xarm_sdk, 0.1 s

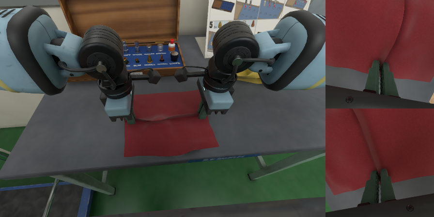R 459 -140 14, 0 5 -100, 100 0 0, 6. L 455 73 14, -1 -5 -100, -100 0 1, 5. Base. Head -4 53. Camera 230 -5 355, 60 -4 -80, -7 -100 0
right.set_servo_cartesian([458.8, -140.4, 13.6, -179.8, -2.7, 90.0])
right.set_gripper_position(44)
left.set_servo_cartesian([454.9, 72.7, 13.7, 179.2, -3.1, -90.0])
left.set_gripper_position(38)
base.move(0.0, 0.0, 0.0)
head.move(-4.0, 53.1)

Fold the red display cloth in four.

right.set_servo_cartesian([458.4, -140.5, 8.6, -179.4, -2.9, 90.0])
right.set_gripper_position(57)
left.set_servo_cartesian([454.0, 73.7, 8.7, 178.8, -2.8, -89.9])
left.set_gripper_position(0)
base.move(0.2, 0.0, 0.0)
